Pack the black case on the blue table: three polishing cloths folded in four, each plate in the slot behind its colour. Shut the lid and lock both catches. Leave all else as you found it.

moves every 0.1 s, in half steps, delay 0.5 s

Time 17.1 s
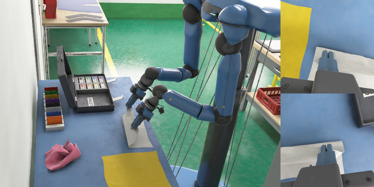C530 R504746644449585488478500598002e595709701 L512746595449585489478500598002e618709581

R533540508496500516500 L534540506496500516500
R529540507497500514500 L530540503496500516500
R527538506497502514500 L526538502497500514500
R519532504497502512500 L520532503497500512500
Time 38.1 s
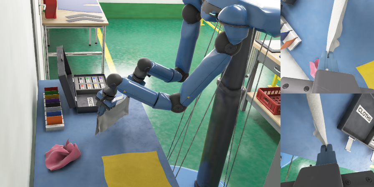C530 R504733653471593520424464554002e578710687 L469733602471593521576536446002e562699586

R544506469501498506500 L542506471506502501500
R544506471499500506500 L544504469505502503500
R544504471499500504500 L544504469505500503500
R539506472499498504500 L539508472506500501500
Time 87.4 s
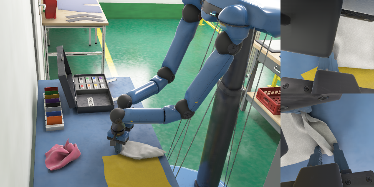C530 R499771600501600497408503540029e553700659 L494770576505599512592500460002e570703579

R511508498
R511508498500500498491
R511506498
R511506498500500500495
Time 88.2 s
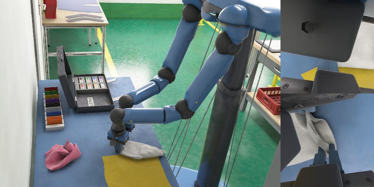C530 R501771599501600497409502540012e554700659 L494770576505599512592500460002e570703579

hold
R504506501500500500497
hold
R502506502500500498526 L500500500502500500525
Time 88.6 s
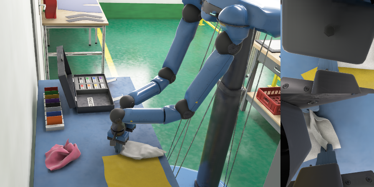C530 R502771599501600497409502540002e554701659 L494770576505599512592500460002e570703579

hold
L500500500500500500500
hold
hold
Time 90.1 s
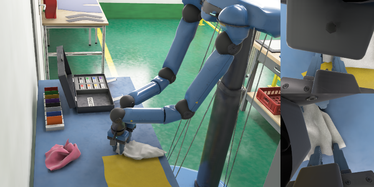C530 R502770599501600498408502540028e554701660 L494768575504599511592500460027e571703580

R507484567 L503494507500464500500
R507484567 L503494507500464500500
R508482565 L503494505500464500500
R508482565 L503494503500464500500
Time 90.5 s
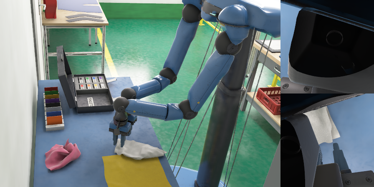C530 R503760604500600500408500540028e557703662 L494759576499600500596501472027e574705582

R508482565 L503494503500464500500
R506484565 L503496505500464500500
R503486566 L503494505502464500500
R497490567 L503494505502464498500
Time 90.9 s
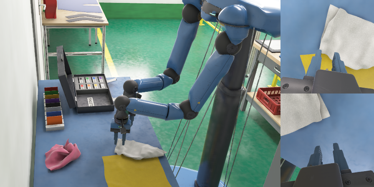C530 R504756620500600500408500540028e564707675 L495758577499600500600501503027e575705583

R489496567 L503494505500464498500
R485500566 L501496504500464500500
R485500564 L503496505500464500500
R488500553 L505498507500464500500
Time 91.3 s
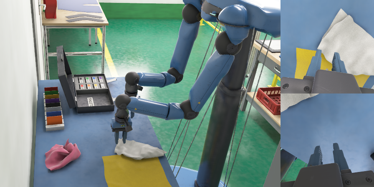C530 R506753633499600500408500540028e569709680 L496757578499600499596501528027e576705583

R493500539 L504498509500464500500
R495500521 L504498511500464500500
L504500511500464500500
L504500509500464500500
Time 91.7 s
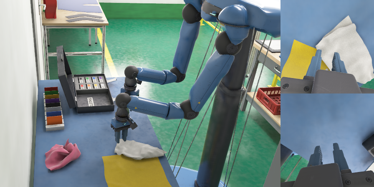C530 R504751648500600500408500540028e573710685 L496755579500600500584500554027e576705583

L504500509500464500500
L504500509500464500500
L504500511500464500500
L506500512500464500500
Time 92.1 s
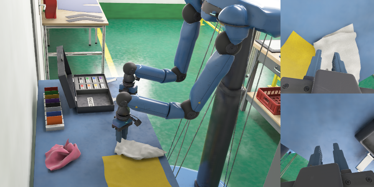C530 R502752657500600500408500540028e574710687 L497755581500600500566500575027e577706584

L506498512500464500500
L504498509502464500500
L504500509502464500500
L504500509500464500500
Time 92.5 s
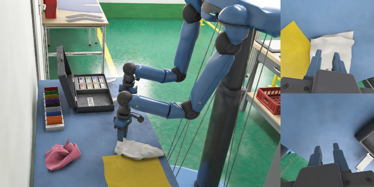C530 R502752657500600500408500540028e574710687 L498755583500600500542500591027e578706584

L504500511500464500500
L503502513500464500500
L503504513500464500500
L505504513500464500500
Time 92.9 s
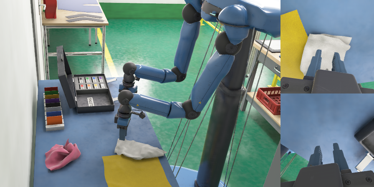C530 R502752657500600500408499540028e574710687 L499755586499600500515500599027e578706585

L505504513500464500500
L503504513500464500500
L501504513500464500500
L503504515502464500500
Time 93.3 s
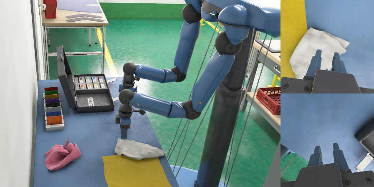C530 R502752657500600500408499540028e574710687 L499755588499600500487500599027e579707585

L503504515502464500500
L503502513500464500500
L503502513500464500500
L503504515500464500500
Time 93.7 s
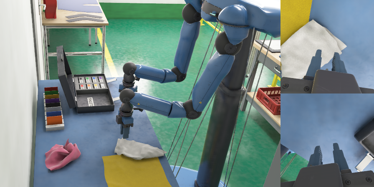C530 R502752657500600500408499540028e574710687 L500756591500600500459500591027e580707586

L503506515500464500500
L503504513500464500500
L503504513500464500500
L504502511500470500500
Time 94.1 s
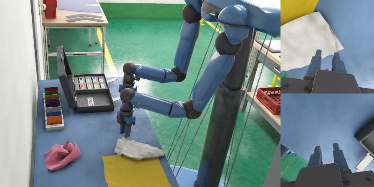C530 R502752657500600500408499540028e574710687 L501757594500600500435500576027e580707587

L502502509500480500500
L501500504500490500500
hold
L500500500
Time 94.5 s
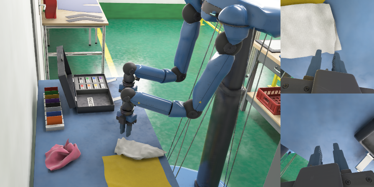C530 R502752657500600500408499540028e574710687 L502758597500600500416500555027e581707587

hold
L498502500502500500500
L490516498503500505500
L481532494504500509500
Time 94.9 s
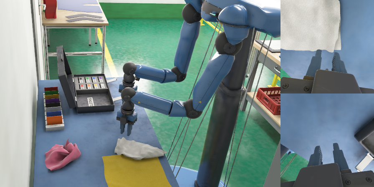C530 R502752657500600500408499540028e574710687 L502759599500600499408500540027e581707588

L487540495
L497538497
L500530500
L500522500
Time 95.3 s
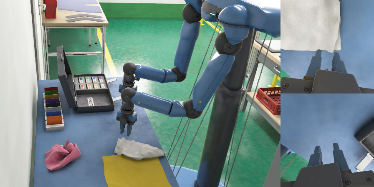C530 R502752657500600500408499540028e574710687 L501760599499600500408499540027e581707588

L500512500
L500506500
L500504500
hold
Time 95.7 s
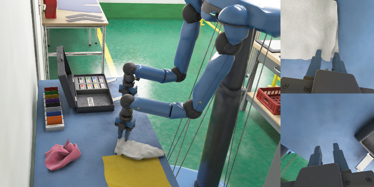C530 R502752657500600500408499540028e574710687 L499768598496600502409496540027e581707587

hold
L502500500500500500495
L504500499
L505502497
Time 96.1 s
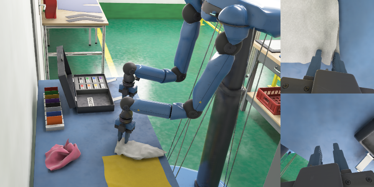C530 R502752657500600500408499540028e574710687 L499771598496600502409495540027e581707587

L507502495
L509500496500500500495
L509500498
L507502497500500500495
L507500497
L504500499500500500496
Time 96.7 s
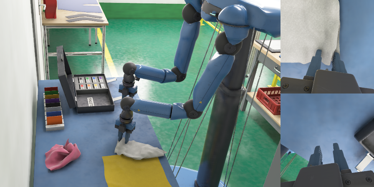C530 R502752657500600500408500540028e574710687 L500771598496600502409495540023e581707587

hold
L500500500500500500497
hold
L500498498500500500497
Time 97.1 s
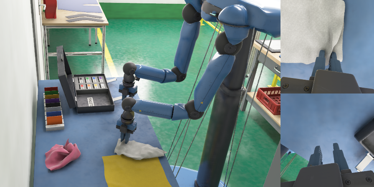C530 R502752657500600500408499540028e574710687 L501771597496600502408495540013e583708587

L499488496498504500500
L498476491498510498500
L499464485499514496500
L498456481497518495500
L498460481497524497500
L498468481498528498500
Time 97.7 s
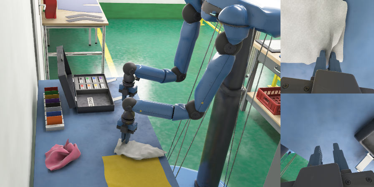C530 R502752657500600500408499540028e574710687 L502771597496600502408496540011e584708587

L496474481500532498500
L496478481500534500500
L496480481500532500500
L496480481500532500500
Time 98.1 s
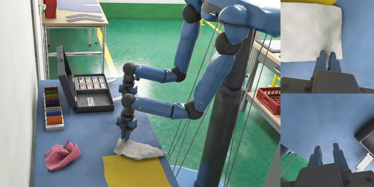C530 R502752657500600500408499540028e574710687 L502763594499600500413499549011e582707586

L496478481498534500500
L498478481498532500500
L497482485500526500500
L498488489500520500500
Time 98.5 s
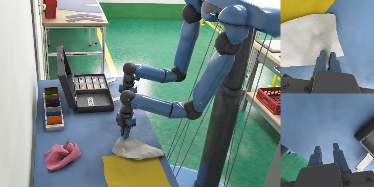C530 R502752657500600500408499540028e574710687 L501757590499600500428499569011e581707586

L499494494500510500500
hold
hold
hold
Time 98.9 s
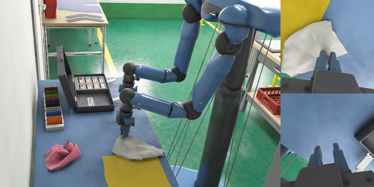C530 R502752657500600500408499540028e574710687 L500752585499600500447500585011e579707585

hold
R502500492 L499498496500510500495
R502500482 L496496489500520500500
R502502474500498500500 L496494483500528500500
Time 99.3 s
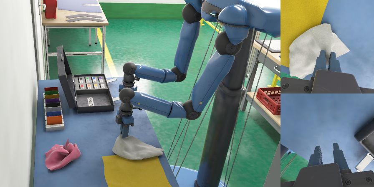C530 R502752657500600500408499540028e574710687 L500751584499600500455500589011e579707584

R501502467500496500500 L495494478500534500500
R502502464 L495492476500536500500
R502502464500498500500 L495492476498536500500
R502502464500496500500 L495492478498536500500
R502504466 L495492478500536500500
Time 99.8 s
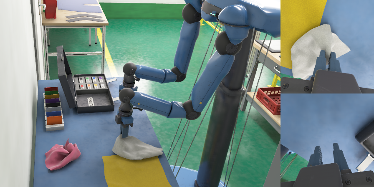C530 R502752655500600500409499540028e574710686 L499751583499600500462500593010e578706584

R502504466498498500500 L495492478500538500500
R504502466 L495494476500538500500
R504500466500498500500 L495494476500536500500
R502502464500496500500 L495492478500536500500
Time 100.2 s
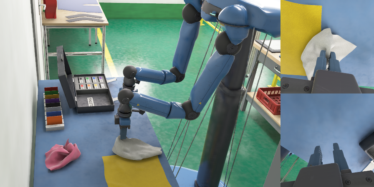C530 R502752647500600501407499538028e571710684 L498749577500600500492500600010e576706582

R502504464 L495494478498536500500
R502502464500498500500 L496496481498536500500
R502502466500496500500 L498498481500536500500
R502502466 L499500479500536500500
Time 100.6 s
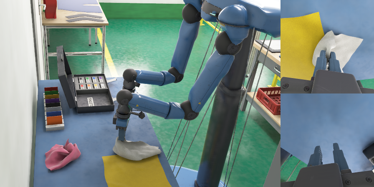C530 R503753640500600500407500537028e569709682 L497748572500600500518500598010e575705581

R500504465498498500500 L498500481500538500500
R497506467498496500500 L498498481500538500500
R495506466500496500500 L498498481500536502500
R495508466 L498500481500536502500
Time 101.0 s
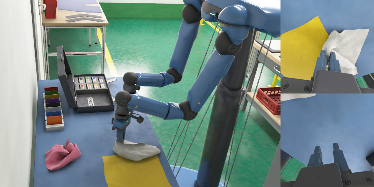C530 R503754632500600501406499535028e566708678 L496746568500600500545500589010e573705580

R495508466500498500500 L498500481500536500500
R497508467500496500500 L498498481500536500500
R496506464498496500500 L498498481500536500500
R495506466498496500500 L498500481498538500500
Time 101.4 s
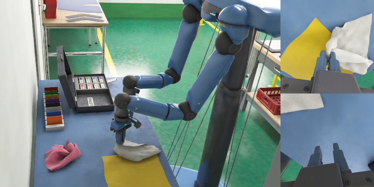C530 R503755624500600500405500532028e564707675 L496746563500600500569500573010e572704578

R495506466500496500500 L498500481498538500500
R495508466 L500500482500534500500
R496506472500498500500 L500500484500528500500
R498504481 L499498487500522500500
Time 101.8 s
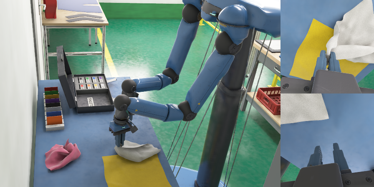C530 R502757616500600501405500530028e560706670 L495746559499600500586500551009e572704577

R498500489 L499498494500512500500
R500500498
hold
hold
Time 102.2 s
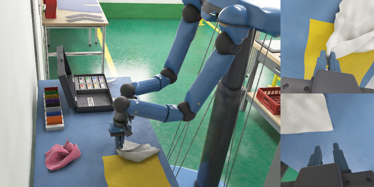C530 R501759608500600501404500528028e557703665 L495746555500600500597500524009e571703575

hold
hold
hold
R494520482500510500500
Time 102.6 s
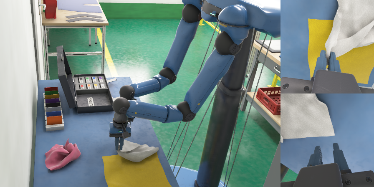C530 R500759606500600501404500527028e556702663 L495746553500600500599500514009e570703575

R490540465500520500500
R489542467500518502500
R493538478500512502500
R496530489
R498520498
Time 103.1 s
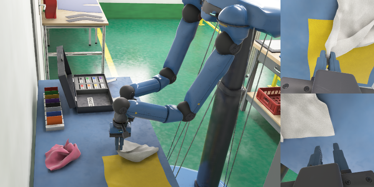C530 R500760605500600501404500528028e556702663 L495746553500600500599500514009e570703575

R500512500
R500508500
hold
hold
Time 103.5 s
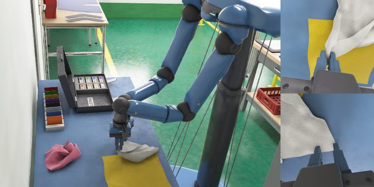C530 R498769599500600501408500539028e552699657 L494747553500600500599500514009e570703575

hold
R500506502500500500491
hold
hold
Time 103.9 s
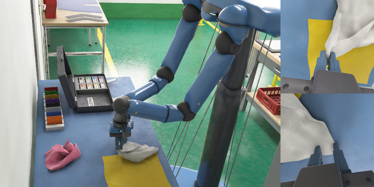C530 R498771599500600501408499539028e551698656 L495746553500600500599500514009e570703575

hold
R502504502500500500491
hold
R502506502500500500495
hold
R502506502500500500497
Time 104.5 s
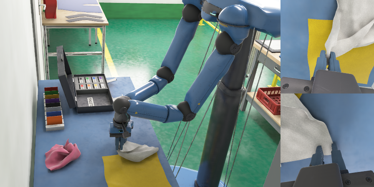C530 R498771599500600500408500539020e551699657 L495746553500600500599500514009e570703575

hold
hold
hold
hold
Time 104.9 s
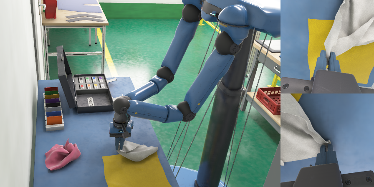C530 R498771599500600500408500539003e551699657 L495746553500600500599500514009e570703575

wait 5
R502496502
R502486502
R500474500
R500470500
R500482500
R500494500
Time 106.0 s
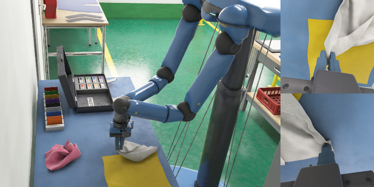C530 R498771599499600500408500539000e551699657 L495746553500600500599500514009e570703575

hold
hold
hold
R492502500500500500530
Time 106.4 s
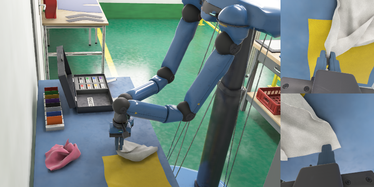C530 R498767599500600500408500539000e552699658 L494746553500600500599500514009e570703575

R484504500
R487506501
R496508499
R500510500
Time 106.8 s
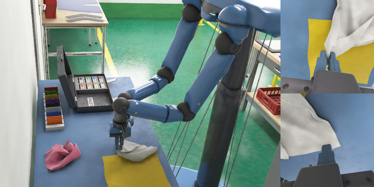C530 R498766599500600500408500539000e552699658 L495746553500600500599500514009e570703575

R500510500
R500514500
R502518500
R502514500
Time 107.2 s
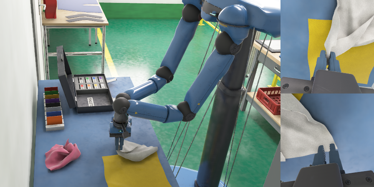C530 R496767599500600500408500539021e550698657 L495746553500600500599500514009e570703575

R500508500
hold
hold
R500504500500500500497
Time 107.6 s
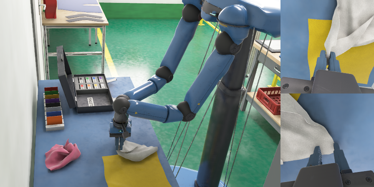C530 R496770599500600500408500539030e550698656 L495746553500600500599500514009e570703575

R500504500500500498508
hold
R502504502502500500497
hold
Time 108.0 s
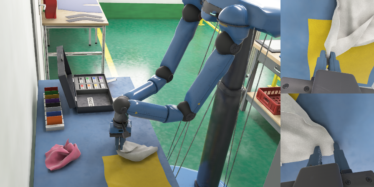C530 R496771599500600500408500539030e550698656 L495746553500600500599500514009e570703575

R502504502500500500500
R502504502500500500508
R502504502500500500497
hold
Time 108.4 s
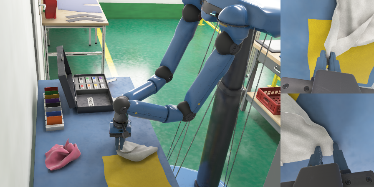C530 R495771599500600500408500539028e549697656 L495746553500600500599500514009e570703575

hold
R502504502500500500496
hold
R502504502500500500497
hold
